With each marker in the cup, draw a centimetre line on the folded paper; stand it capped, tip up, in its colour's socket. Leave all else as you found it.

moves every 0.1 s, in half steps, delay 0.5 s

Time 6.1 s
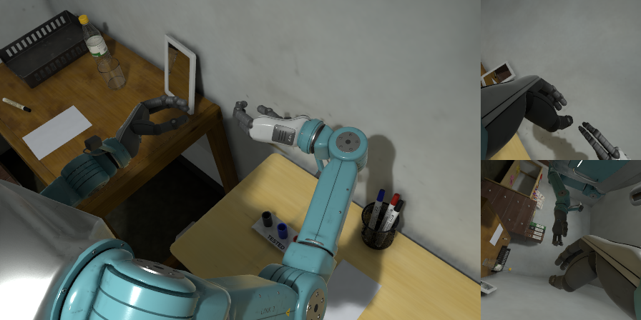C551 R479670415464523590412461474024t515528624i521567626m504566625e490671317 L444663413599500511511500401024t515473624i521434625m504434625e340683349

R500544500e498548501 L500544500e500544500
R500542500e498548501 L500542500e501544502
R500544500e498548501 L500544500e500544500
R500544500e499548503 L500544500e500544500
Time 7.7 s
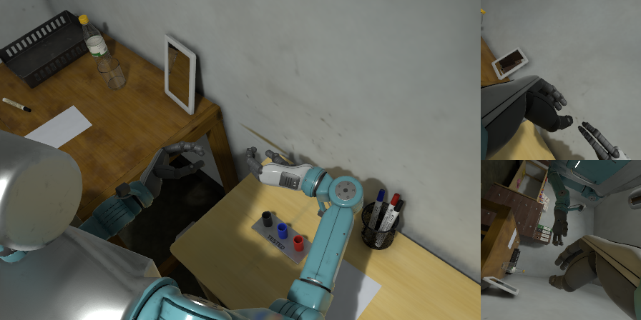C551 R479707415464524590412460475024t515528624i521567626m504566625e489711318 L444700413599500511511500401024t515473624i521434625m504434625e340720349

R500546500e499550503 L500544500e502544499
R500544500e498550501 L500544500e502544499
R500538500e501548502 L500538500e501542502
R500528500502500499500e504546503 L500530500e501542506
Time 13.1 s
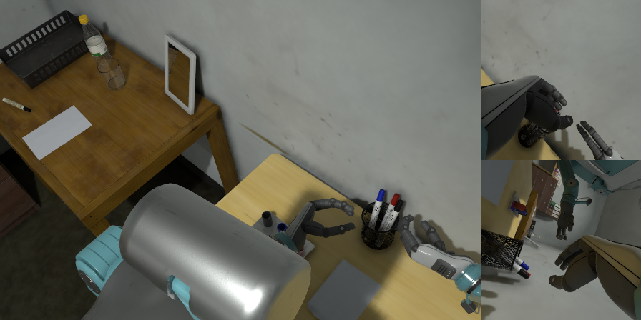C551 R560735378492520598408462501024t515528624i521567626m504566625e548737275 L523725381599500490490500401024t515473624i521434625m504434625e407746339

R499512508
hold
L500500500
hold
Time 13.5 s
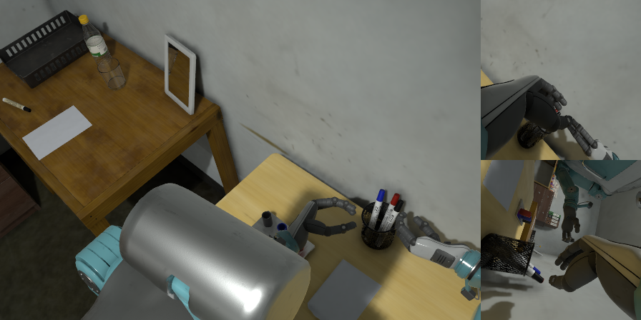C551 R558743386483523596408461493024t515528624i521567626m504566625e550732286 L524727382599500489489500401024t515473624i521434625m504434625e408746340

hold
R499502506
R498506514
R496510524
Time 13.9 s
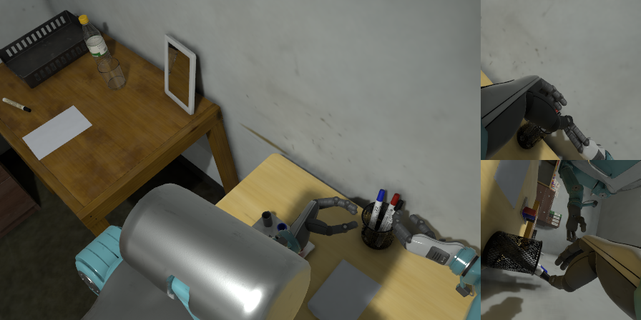C551 R558746389484523596408461494024t515528624i521567626m504566625e550731289 L525727383599500489489500401024t515473624i521434625m504434625e409746340

R494514528498498501500
R493512531
R493510531
R494506525
R496504518
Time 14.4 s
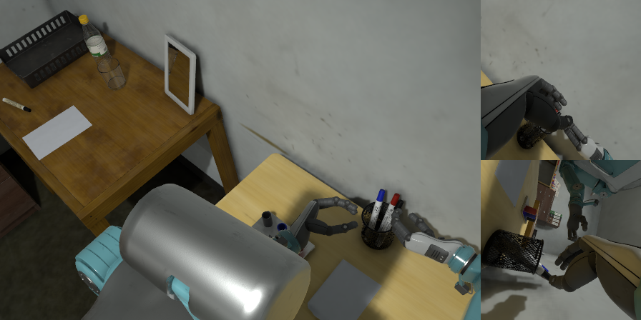C551 R558746390484523596408461494024t515528624i521567626m504566625e550731290 L525727383599500489489500401024t515473624i521434625m504434625e409746340

hold
hold
hold
hold
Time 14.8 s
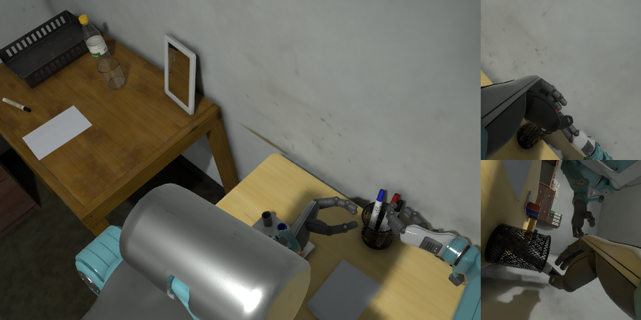C551 R556749397482524596409460493024t515528624i521567626m504566625e550727298 L525727383599500489489500401024t515473624i521434625m504434625e409746340

hold
Rt500505500i500494500m500495500
hold
R500502500t500505500i500493499m500495500
Rt500504500i500493499m500495500
Rt500504500i500494500m500495500
Rt500499500i500500499m500495500
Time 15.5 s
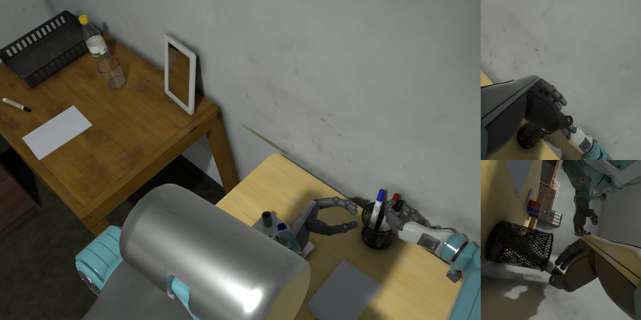C551 R556749398483524596408460493024t515528624i521567626m504566625e550726300 L525727383599500489489500401024t515473624i521434625m504434625e409746340

Rt500503499i500498499m500499499
Rt501508498i500496498
Rt501511497i500494499m500499499
hold
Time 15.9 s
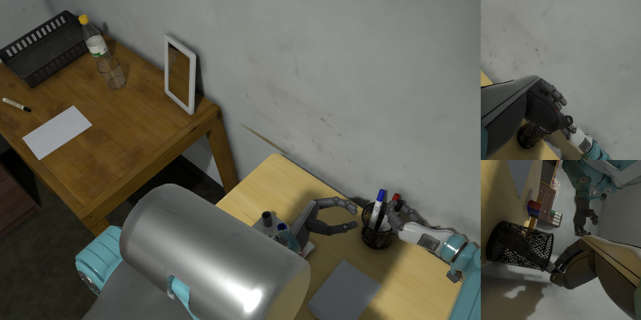C551 R556749398483524596408460493013t515532625i521559625m504560625e550726300 L525727383599500489489500401024t515473624i521434625m504434625e409746340

Rt500508498i499493498
Rm500497499
hold
hold
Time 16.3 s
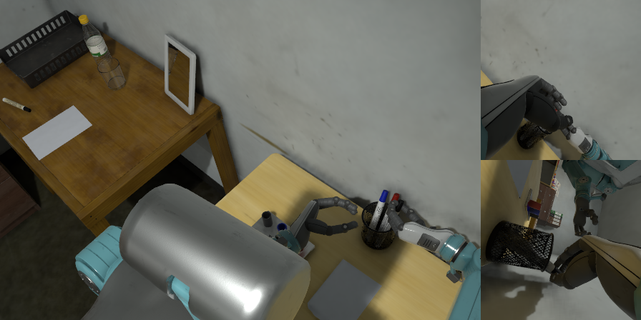C551 R556749398483524596408460493011t515532625i521559625m504558625e550726300 L525727383599500489489500401024t515473624i521434625m504434625e409746340

hold
hold
hold
hold
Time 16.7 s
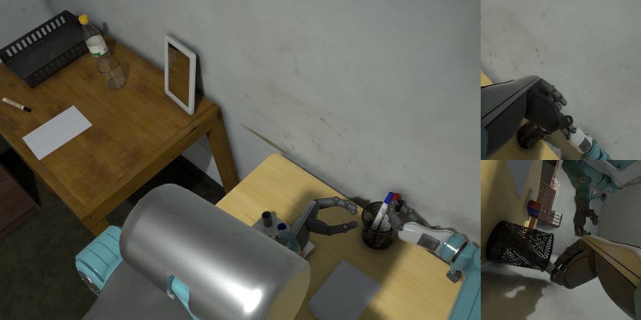C551 R556749398483524596408460493010t515533624i521558626m504559625e550726300 L525727383599500489489500401024t515473624i521434625m504434625e409746340

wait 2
R500492500t501512496i500492497m500497498
R500484500t501514496i500491497m500496498
R499468498500504497500i499490497
R496454498502508493500t502514496
R491440495506514488500
R483434491509518483500e489532443
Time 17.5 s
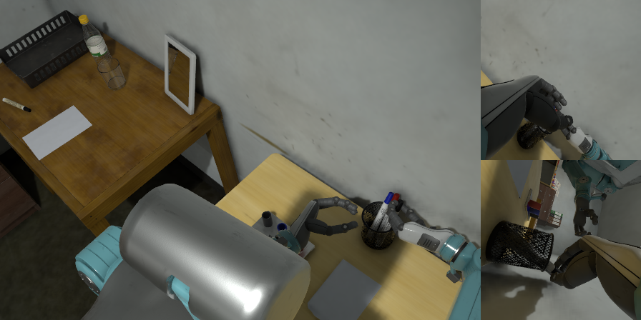C551 R556749398483524596408460493010t515533625i521558626m504558625e550726300 L525727383599500489489500401024t515473624i521434625m504434625e409746340

R476434488511524479500e493530435
R472438486512526476500
R471440485513526475500
R471442485513526475500e493516452
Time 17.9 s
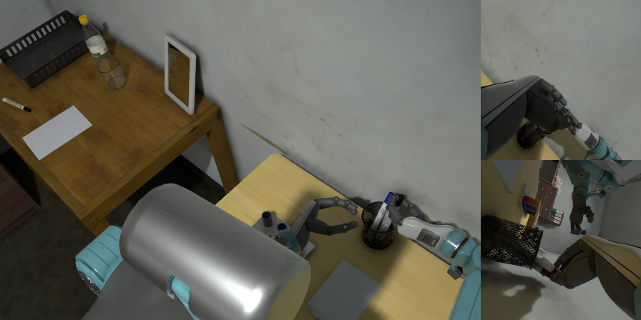C551 R556742398487524596407464497010t515534624i521558626m504558625e549729296 L525727383599500489489500401024t515473624i521434625m504434625e409746340

R462450474513524477500e492516448
R449460461511522481500e478520446
R437470448509520483500e459526443
R434476445509518483500e443528446
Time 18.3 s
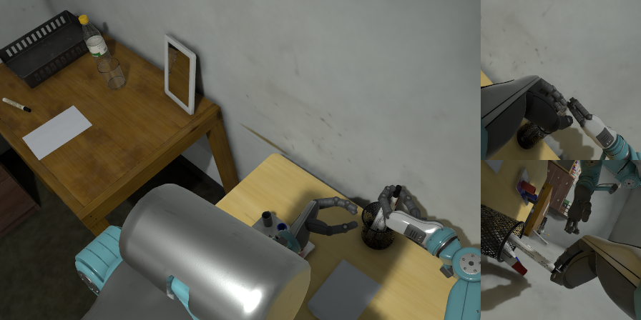C551 R552728396508517598403479511009t515534624i521558626m504558625e547735284 L525727383599500489489500401024t515473624i521434625m504434625e409746340

R443482453507514487500
R461488467505510491500
R479494483504506495500
hold
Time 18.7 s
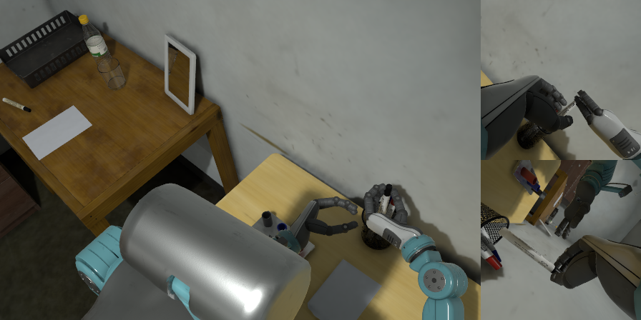C551 R544719389527507596404492527009t515534624i521558626m504558625e544739273 L525727383599500489489500401024t515473624i521434625m504434625e409746340

hold
hold
hold
L506502501502500499500
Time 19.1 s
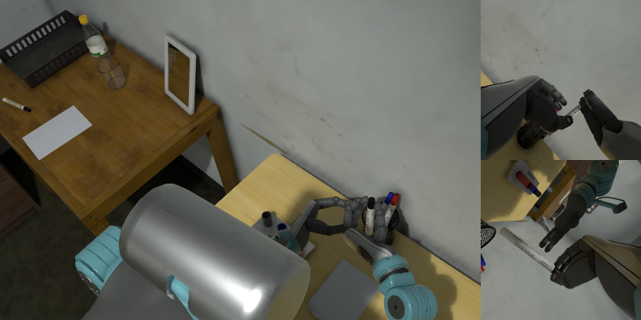C551 R534715380536500593407499536009t515534624i521558626m504558625e533743264 L525727383599500489489500401024t515473624i521434625m504434625e409746340

L511502501503500498500
L520502502506500495500
L527504502506500495500
L529502498
L528500496
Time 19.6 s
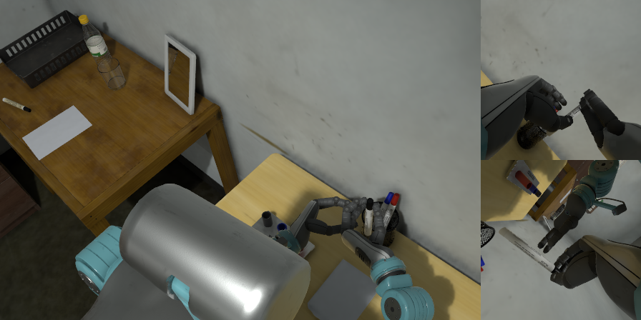C551 R533715380536500593407499536009t515534624i521558626m504558625e532744264 L525727383599500489489500401024t515473624i521434625m504434625e409746340

L520500497
L514500499
L507500499
hold
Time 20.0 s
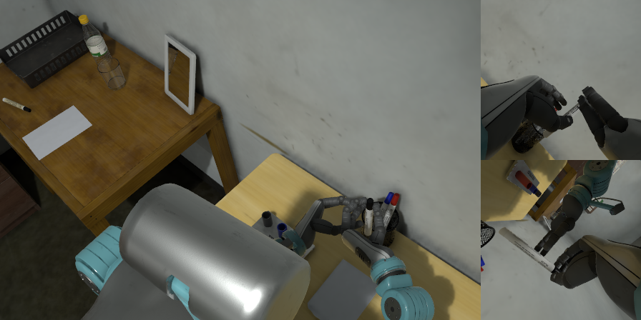C551 R533715380536500593407499536009t515534624i521558626m504558625e532744264 L529728383599498489489504401024t515473624i521434625m504434625e413746338

hold
hold
hold
hold
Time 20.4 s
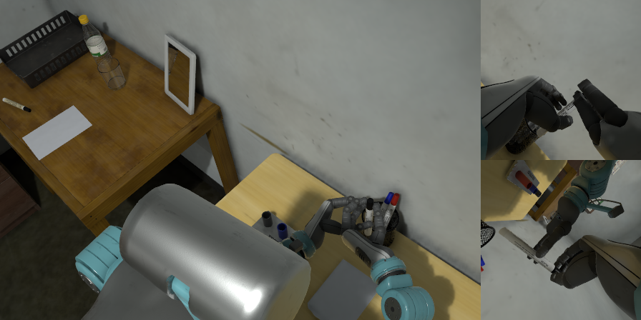C551 R533715380536500593407499536009t515534624i521558626m504558625e532744264 L533728382599497489489504401024t515473624i521434625m504434625e418746337

hold
L498500501
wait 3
Lt500498500i500502500m500503500
Lt500496500i500505500m500505500
Lt500496500m500505500
Lt500496500i500505500m500505500
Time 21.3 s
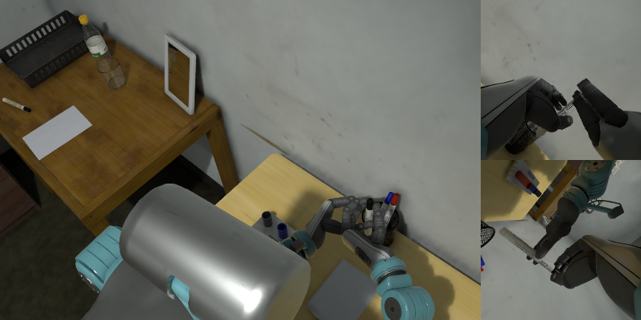C551 R533715380536500593407499536009t515534624i521558626m504558625e532744264 L533728383599498489489504401024t515473624i521434625m504434625e418746337

Lt500496500i500505500m500505500
Lt500501500i500505500m500506500
Lt500499499i500501499m500501499
Lt500493498i500502499m500501499
Lt501489497i500503498
Lm500502499
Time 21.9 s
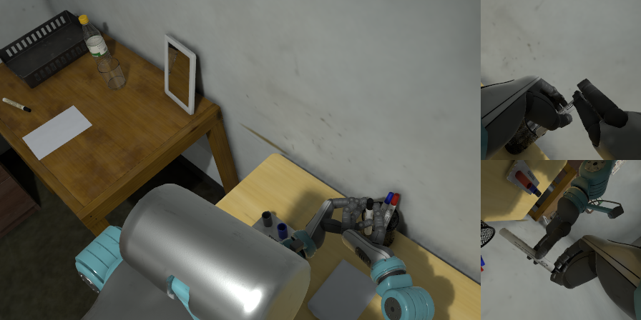C551 R533715380536500593407499536009t515534624i521558626m504558625e532744264 L533728383599498489489504401015t515469624i521439625m504439626e418746337

Lt500492498
Li499505499m500503498
hold
hold
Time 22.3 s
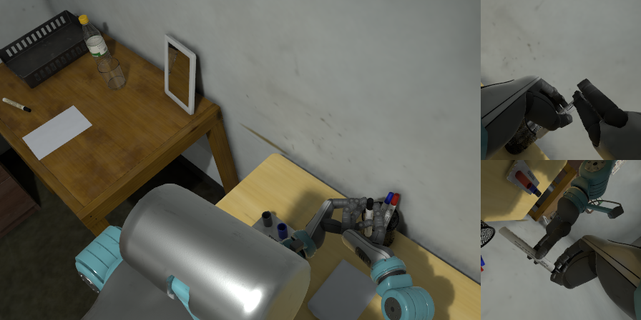C551 R533715380536500593407499536009t515534624i521558626m504558625e532744264 L533728383599498489489504401013t515469624i521441625m504441626e418746337

hold
hold
hold
Rt501514496i500489496m501497500
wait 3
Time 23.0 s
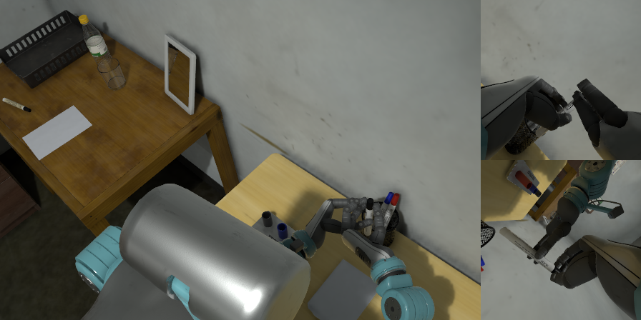C551 R533715380536500593407499536009t515534624i521558626m504558625e532744264 L533728383599497489489504401012t515468624i521441625m504441625e418746337

Rt502522492i498484493m500493497 Lt502484495i500509496m500506498
Rt504532485i498477489m500490495 Lt503473490i499517493m501509496
Rt504534484i498476488m500489495 Lt504467485i499521490m501511495
Rt504535484i499475488m500489495
Rt504534484 Lm500512495
hold
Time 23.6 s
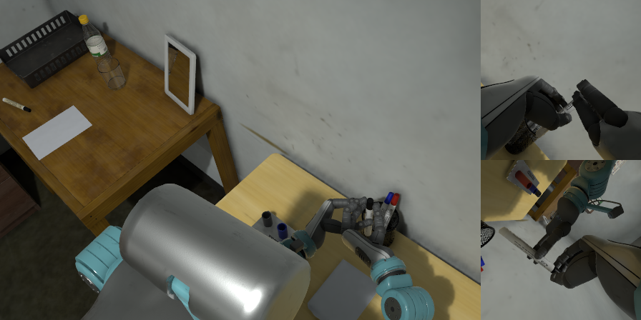C551 R533715380536500593407499536009t515534625i522558626m505558626e532744264 L533728383599497489489504401012t515468624i521441625m504441625e418746337

hold
hold
R502496499 L498502501
R502492499 L498506501
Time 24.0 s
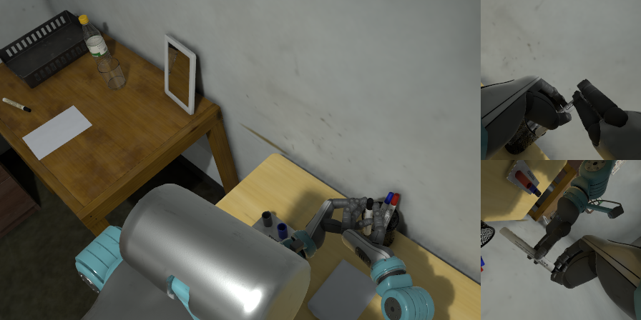C551 R533715380536500593407499536008t515535624i522557626m504558625e532744264 L533728383599498489489504401009t515466624i522442625m505441625e418746337

R500490500 L500510503
R500488500 L500512503
R499486498 L498514501501498502500
L498516501
R500488497
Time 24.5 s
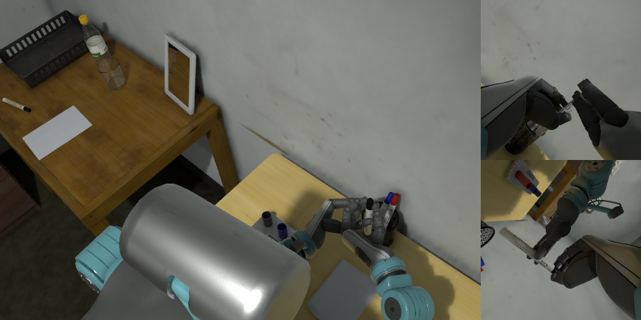C551 R533715380536500593407499536008t514535624i522557626m504558626e532744264 L533728383599497489489504401009t515466624i522442625m504442625e418746337

R500488500 L500518503
hold
hold
hold
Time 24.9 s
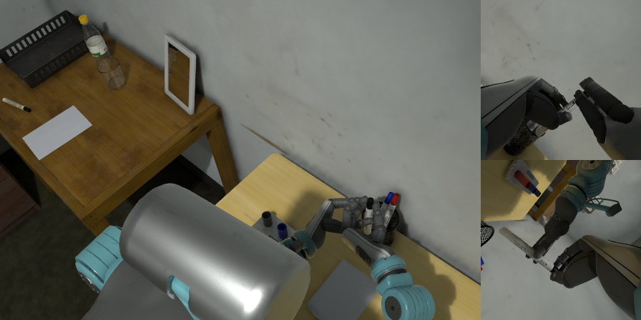C551 R533714380536500593407500536008t516535624i522557626m504557625e532744265 L533728383599496489489505401009t517466624i522442625m504442625e419746336

hold
hold
R500504500
hold
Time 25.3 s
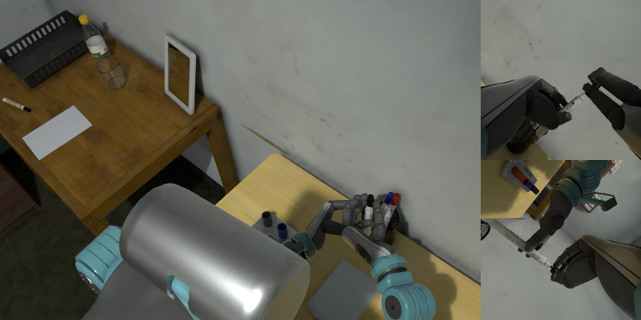C551 R533712380536499593407499536008t514535624i522557626m504558626e532744265 L533730383599497489489505401009t516466624i522442625m504442625e419746335

hold
Rt505534484m501488494
hold
hold
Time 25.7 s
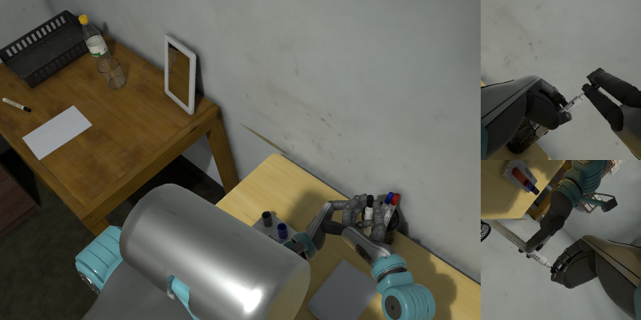C551 R533712380536500593407499536008t514535624i522557626m504558626e532744265 L533730383599498489489505401009t516466624i522442625m504442625e419746335

R499498498t505530487i498479490m501489495 L500502500t502473489i498518493m501510495
R499494498t504526489i498481491m501491495 L500506500t501477491i498516494m501509496
Rt504523491i499483492m501492496 Lt501479492i498514494m500508496
Rt503522492i500484493m500493497 Lt500481493i497513494
Rt503521493i499485494 Lt500482494i498512495m500507497
Rt503520493i498486494 Lt500483494i499511496
Rt503519493i498487495m500494497
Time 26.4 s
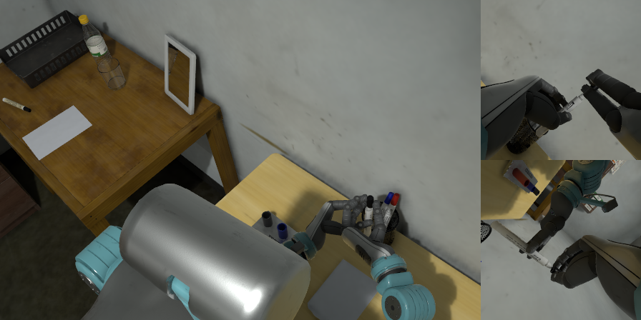C551 R533712380536500593407499536008t514534624i521557626m504558626e532744265 L533730383599498489489505401009t516466624i523442625m504442625e419746335

Lt501484494i499510496
Rt502519494 Lt501484495
Rt502518494 Lt501485495m500506497
Ri500487495m501495498 Li499510497
